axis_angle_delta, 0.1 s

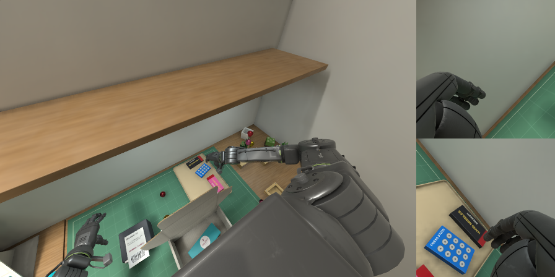R 456 -296 128, 3 0 -100, 97 22 3, 72, tips 13 -3 104, 18 82 106, 3 81 105, -11 81 102, -23 82 89. L 430 231 172, 34 -6 -94, -93 16 -34, 81, tips 13 10 103, 18 -89 104, 3 -89 105, -11 -90 102, -24 -88 86. Base. Head -33 47. Camera 119 -44 801, 57 -37 -73, -55 -84 0

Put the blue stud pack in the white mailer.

right position: 4.5 2.1 -4.1; rotation: -0.52 -0.28 0.81 3.7; gripper: 7.2; thumb: 0.0 0.0 0.0; middle: 0.0 0.0 0.0; ring: 0.0 0.0 0.0; little: 0.0 0.0 0.0
left position: 0.0 0.0 0.0; rotation: -0.15 -0.96 -0.23 0.1
base: 0.0 0.0 0.0
head: 0.2 0.0
